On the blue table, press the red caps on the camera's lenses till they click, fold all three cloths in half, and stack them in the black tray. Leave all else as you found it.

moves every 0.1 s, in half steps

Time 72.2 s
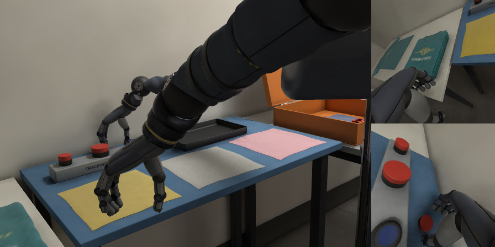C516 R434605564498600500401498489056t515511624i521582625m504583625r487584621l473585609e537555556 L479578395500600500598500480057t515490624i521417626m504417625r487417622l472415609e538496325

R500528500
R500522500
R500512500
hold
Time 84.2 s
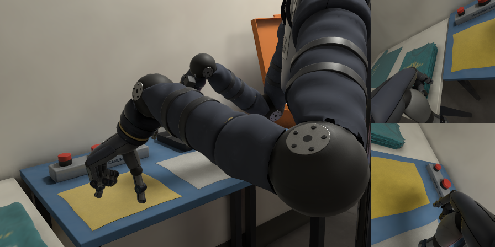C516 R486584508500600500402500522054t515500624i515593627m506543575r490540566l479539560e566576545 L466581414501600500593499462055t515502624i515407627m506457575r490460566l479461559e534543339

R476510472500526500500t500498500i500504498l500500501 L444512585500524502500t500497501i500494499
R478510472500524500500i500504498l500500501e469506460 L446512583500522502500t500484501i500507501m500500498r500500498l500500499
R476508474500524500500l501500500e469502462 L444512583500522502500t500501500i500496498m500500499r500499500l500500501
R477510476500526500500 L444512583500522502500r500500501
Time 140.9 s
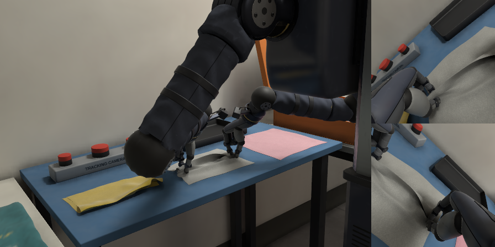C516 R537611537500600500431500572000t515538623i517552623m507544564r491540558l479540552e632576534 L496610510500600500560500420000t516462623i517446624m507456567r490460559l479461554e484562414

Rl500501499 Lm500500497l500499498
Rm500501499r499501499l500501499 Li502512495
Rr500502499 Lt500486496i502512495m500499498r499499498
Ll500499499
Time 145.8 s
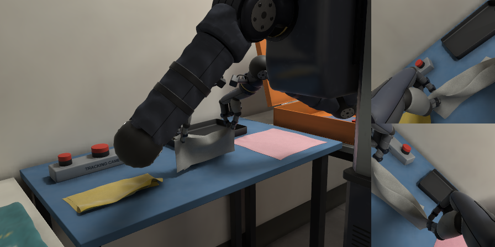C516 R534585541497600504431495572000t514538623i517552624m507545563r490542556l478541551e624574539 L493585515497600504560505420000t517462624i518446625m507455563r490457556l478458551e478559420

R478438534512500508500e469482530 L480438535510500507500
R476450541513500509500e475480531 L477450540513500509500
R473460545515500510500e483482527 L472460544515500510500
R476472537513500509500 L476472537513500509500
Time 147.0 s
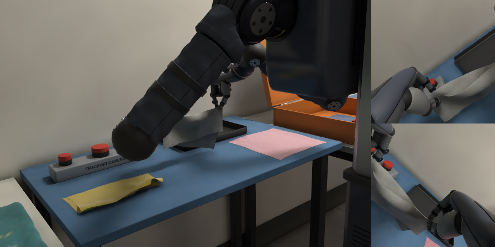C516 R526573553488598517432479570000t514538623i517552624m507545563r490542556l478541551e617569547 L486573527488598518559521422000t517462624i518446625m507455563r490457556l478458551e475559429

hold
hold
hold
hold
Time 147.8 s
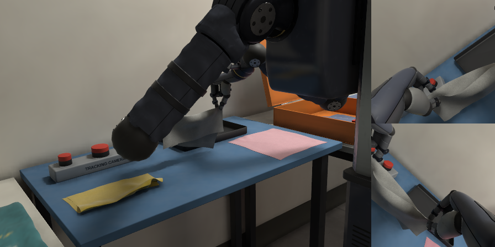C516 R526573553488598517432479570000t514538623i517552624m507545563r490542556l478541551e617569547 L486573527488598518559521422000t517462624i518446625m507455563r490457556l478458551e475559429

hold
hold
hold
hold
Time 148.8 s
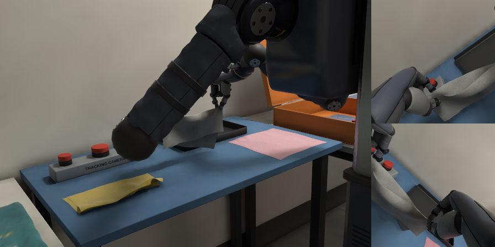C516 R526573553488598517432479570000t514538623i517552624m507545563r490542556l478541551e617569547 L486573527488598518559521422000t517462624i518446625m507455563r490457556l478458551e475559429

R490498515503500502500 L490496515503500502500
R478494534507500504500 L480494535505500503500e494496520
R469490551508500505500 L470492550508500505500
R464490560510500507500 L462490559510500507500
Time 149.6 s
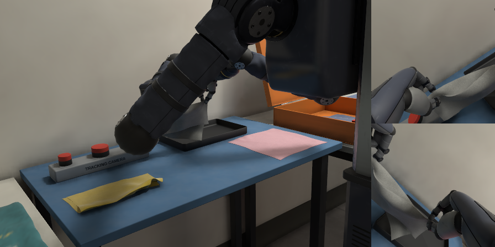C516 R515572571482594528434467567000t514538623i517552624m507545563r490542556l478541551e614565551 L474572544482594528557533425000t517462624i518446625m507455563r490457556l478458551e475560438

R513540480e524514489 L513538480
R518546471e529520481 L518546471503500502500
R521546468502500501500e531520475 L521548468
R522544466e531520475 L522546466502500501500
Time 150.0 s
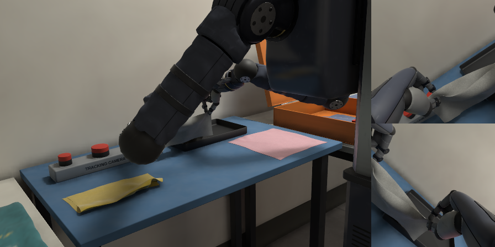C516 R518581565481594530434465567000t514538623i517552624m507545563r490542556l478541551e620569548 L478581539481593530556535425000t517462624i518446625m507455563r490457556l478458551e479562430

R523538465e527518477 L523538465
R524530463e526514479 L524528463
R524522459e523512479 L525522461
R526520460e523512479 L527520458498500499500
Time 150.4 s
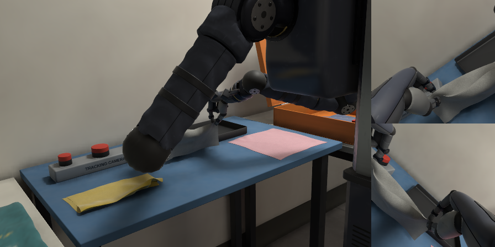C516 R523588557481593530434465567000t514538623i517552624m507545563r490542556l478541551e626572543 L483588531480593530556536426000t517462624i518446625m507455563r490457556l478458551e482563421

R526520460e523512479 L527518458
R526518460498500499500e521512478 L524518459498500499500
R526520460e521510478 L526520460
R525524461498500499500e521510478 L525524461498500499500
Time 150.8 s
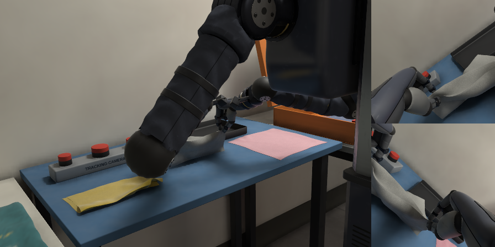C516 R529592548481594530434466567000t514538623i517552624m507545563r490542556l478541551e631575538 L489592522481594530556535425000t517462624i518446625m507455563r490457556l478458551e485562413

R523528460497500498500e521510478 L524530463497500498500
R523534465e521508478 L523534465497500498500
R521538468497500498500e521506478 L522536466497500498500
R521540468495500497500e520506480 L521540468497500498500
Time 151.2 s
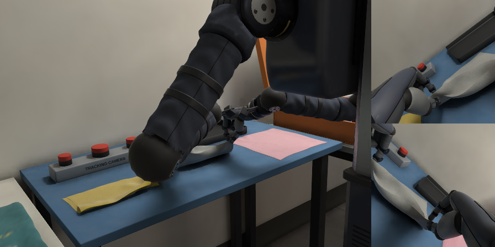C516 R534600540482594527434468568000t514538623i517552624m507545563r490542556l478541551e636577533 L494599514483595527557532424000t517462624i518446625m507455563r490457556l478458551e488561406

R520538470e516504482 L518538471497500498500
R516534475498500499500 L517534473
R512528477497500498500 L512528477498500499500
R510522480 L512522482497500498500e504496491
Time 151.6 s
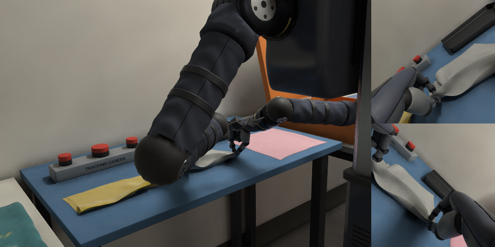C516 R538607534484595525433471568000t514538623i517552624m507545563r490542556l478541551e640577529 L498607508484595526557530424000t517462624i518446625m507455563r490457556l478458551e491560401

R507514490 L507514490e499498497
hold
R500500500 L500500500
hold
hold
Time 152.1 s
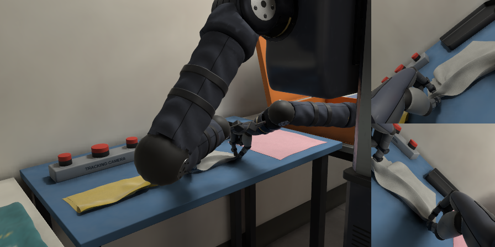C516 R539609533484596525433471569000t514538623i517552624m507545563r490542556l478541551e641578528 L499609507484596525558529423000t517462624i518446625m507455563r490457556l478458551e491560400

Rt502509497i501494498m500500502r500500502l500499501 Lt499491496i500509496m500500502r500501502l500501501
Rt501499500i499503501m500499504r500499504l501499503 Lt498500499i498498499m500501507r500501503l501501503
Rt501493501i499510502m499498509r500499506l501498507 Lt498507501i497492501m500500508r500503508l501503506
Rt501492501i498511501m499499505r500499504l500499505 Lt499508501i498490501m500501507r500501505l501502507
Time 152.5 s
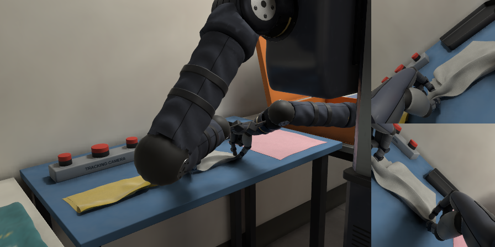C516 R539609533484596525433471569001t515535624i516558625m506543569r490541561l479540556e641578528 L499609507484596525557529423001t515465624i516441625m507456570r490459561l479461555e491560400

Ri499508501m500500503 Lt499508501m500500505
Rm500500502r500500502l500500502 Lt500503500i500497500r500500502
Ri500501500m500500502 Lr500500502l500500501
Rt500496500i500503500m500500502r500500502 Lt500504500i500496500r500500502
R501496498t500490500i500509500m500500502r500500502l501500501 L502498497t500509500i499491500r500500502
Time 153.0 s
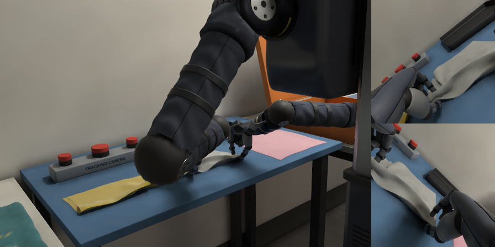C516 R539609533484596525433471569009t515530624i515564625m506544572r490541564l478539559e640578529 L499609507484596525557529423010t515470624i516436625m507456574r490459564l478461559e491560400

R503494495t500496500i500504500m500500502 L503494495t500505500i499495500
R504494493t500491500i499509500m500500502r500499501 L504492493t500510500i500490500r500501501
R505494492t500493500i499508500r500499501 L504492493i500493500
Rt500493500i500507500 L503494495
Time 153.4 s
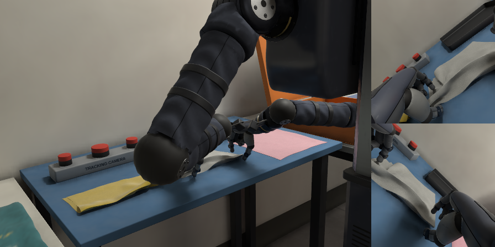C516 R540608531484595525433471569024t515520624i515574626m506544574r490540565l479539559e641578528 L500607505484596525557529423026t515481624i515425625m507456574r490460566l478461559e491559399

R501498498i500503500
hold
hold
R504484493497500498500 L504486493497500498500
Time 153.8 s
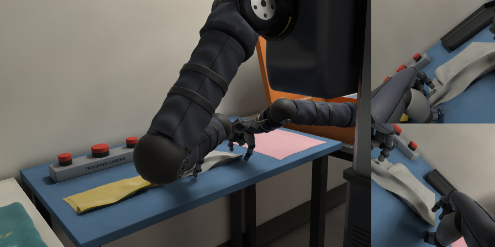C516 R540607531484596525433471569029t515517624i515577626m506544574r490540566l479539559e641578528 L500607505485596524558529423029t515483624i515423625m507456574r490460566l478461559e491559399

R509470487493500496500t500505500i500495500 L509472487493500496500t500495500i500504500
R504472493490500493500t500513500i500488500 L505470492492502495500t500488500i500512500
R496480507487498491500t500509500i500490500 L498478503487506494500t500488500
R480488527482496488500t501512498i501488498m500500499r500500499l500500499 L486488517480512490500t500495499i500505499
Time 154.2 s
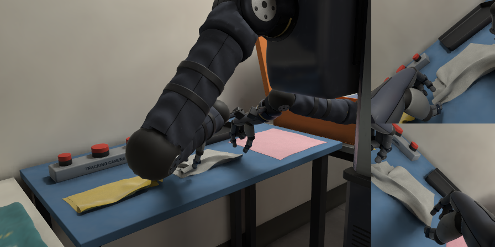C516 R540602530490598516431481570014t515527624i515567626m506544574r490540566l479539559e639578528 L501601504490598516556519419013t515473624i515433625m507456574r490460566l478461559e487557400

R469494544478494486500t500501500i500496500m499500500r500500501l500500501e458488542 L477496528476516485500t502481495i503518495m500500498r500499498l501499498
R464496548475492484500t501507498i501491498m500500499r500500499l500499500 L473498535475516484500t500499500i500503500m499500500r500499500l501500500
R463496550473492483500t502521493i504478492m500500497r500500498l500500498 L474496536473518483500t501485496i502516495m500500499r500500499l500500499
R463498550472492484500t500502500i500497499m501500500r499500500l500500499 L476496534473518483500t499507503i498493503m500500501r500501501l500500501
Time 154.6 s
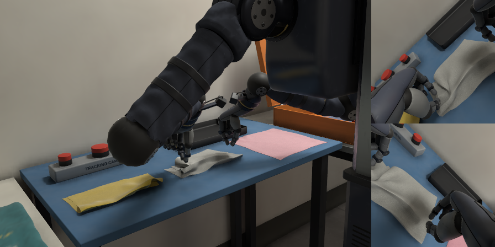C516 R533601541502600496426504567000t516540621i518551621m506544572r490540564l479539558e628575537 L495601510503600497546496411000t516462622i517446622m506456573r490459565l479461558e477555412

R467498548474492485500t499493502i498509502m500500501r500500501l500500501 L476496534475516484500i499493502m500500501l500500501
R471500541480492487500i498513504 L480500530478514486500r500500501
R477504533483494489500i498507502 L485504524484512487500
R485510519489498495500 L491510513491508492500
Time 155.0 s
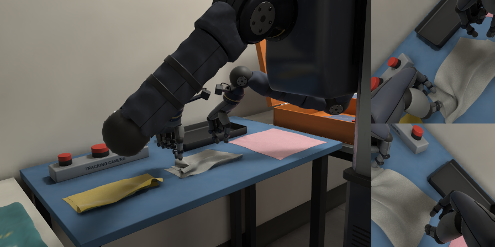C516 R527602548512598481424521562009t515529624i515564625m506544574r490540566l479539560e618571543 L491601516512598482535479409009t515470625i515436625m506456574r490460566l479461560e472555424

R492516509494498498500i499501500 L496516507495504497500
R498524503 L499524502
R501530503 L500530500498500499500
R502532501 L500530500
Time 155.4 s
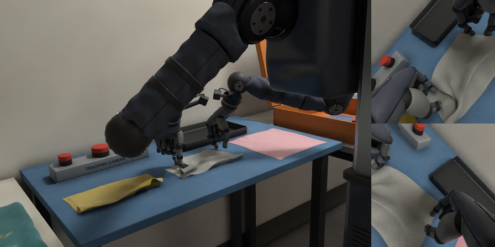C516 R526607549513597480424523561010t515529624i515564625m506544574r490540566l479539560e618572543 L491607516513597479534476409009t515470625i515436625m506456574r490460566l479461560e473556425

R500528500 L500526500
R500516500 L500516500
hold
hold
L500504500
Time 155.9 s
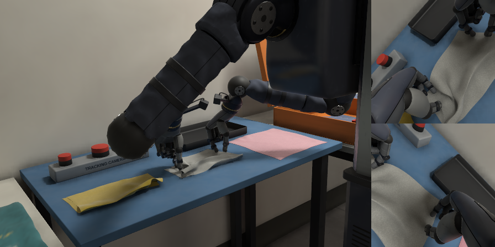C516 R526610549512597480424522561009t515529624i515563625m506544574r490540566l479539560e618572542 L491609517513597480534477409009t515470625i516437625m506456574r490460566l479461560e474557425

R504504505 L490504505i499498501
R506504509 L480504513i499497501e491494511
R507504514i500502501 L472502518
R508504517i499503501 L470502521i499494501
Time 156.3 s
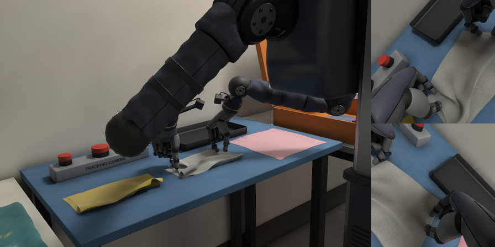C516 R527610550512597480424522561009t515529624i516562625m506544574r490540566l479539560e619572543 L487609519513597480534476409008t515470625i516439625m506456574r490460566l479461560e473556427

R509502520 L470502521i498493501
R510502518i499505501 L471502522
R508502517i499505501 L474502521i498493502
R507504514i499506501 L477500516i498492502
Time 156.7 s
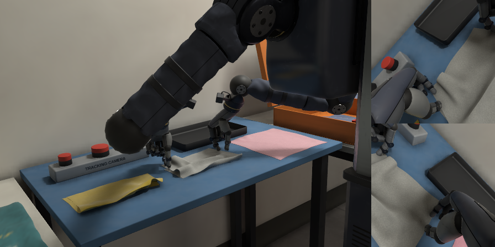C516 R528610554512597480424522561009t515529624i516562625m506544574r490540566l479539560e621571544 L481609523513597480534476409008t515470625i515438625m506456574r490460566l479461560e472556431

L486502510i498492502
Ri498506501 Li498491501
R502504504
Ri498506501 L497502501
Ri498507501 Li498491501
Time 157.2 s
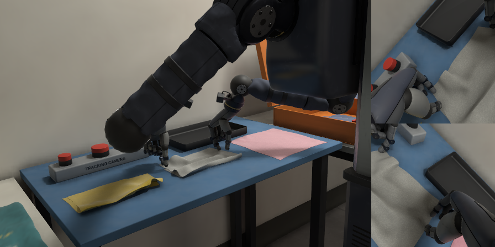C516 R529610554512597480424522561009t515529624i515563625m506544574r490540566l479539560e621571544 L480609524513597480534476409010t515470625i515436625m506456574r490460566l479461560e472556432

hold
hold
R503504507i498507501 L492504502
R503504509i498507501 L483504501
R505504510i498507501 L478504500
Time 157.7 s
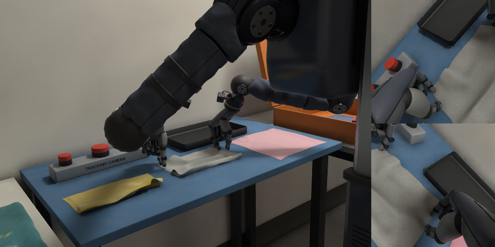C516 R529610555512597480424522561010t515529624i515564625m506544574r490540566l479539560e621571544 L478609524513597480534477409010t515470625i515435625m506456574r490460566l479461560e471555432

R506504509i498507501 L481504500
L487504499
Li499494502
L496504500
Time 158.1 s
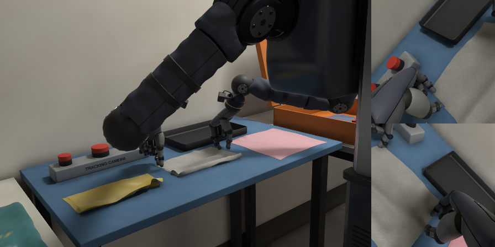C516 R530610556512597480424522561010t515529624i515565625m506544574r490540566l479539560e622571545 L476609524513597480534477409010t515470625i515435626m506456574r490460566l479461560e471555431

Li499495501
L496504500
R502490504e499494509 L497492498
R503474502e496490514 L499474497
R502466489i499500500 L514466493i500501500
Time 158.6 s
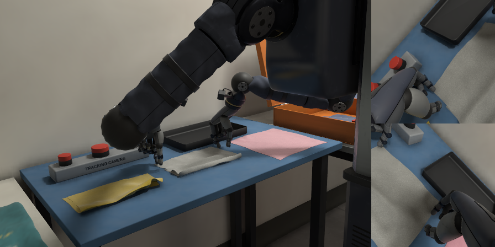C516 R530607556512597480424522561013t515529624i514570626m506544574r490540566l479539560e622570546 L476607524513597480534476409012t515470625i514430626m506456574r490460566l479461560e470554431

R505470474i501496499 L529470481i500504499
R508480458i501495499 L549482465i501505499
R510492444 L564494456
R508504451i500498500 L557504460
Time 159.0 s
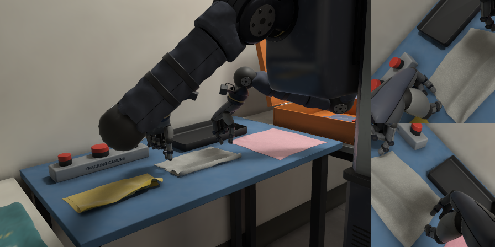C516 R531603547512597480424522561011t515529624i515566625m506544574r490540566l479539560e622571544 L486602517513597480534477409010t515470625i515435626m506456574r490460566l479461560e470553426

R506512468 L539512473
R502518482 L523518486
R501524491 L512522493
R500526496 L504526498
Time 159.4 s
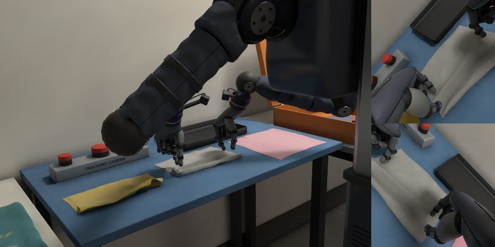C516 R532606543512597480424522561010t515529624i515565626m506544574r490540566l479539560e624573541 L492606513513597480534476409010t515470625i515435626m506456574r490460566l479461560e472554423

R501526498 L503526499
R501518498 L501516498
L500506500
R503506499
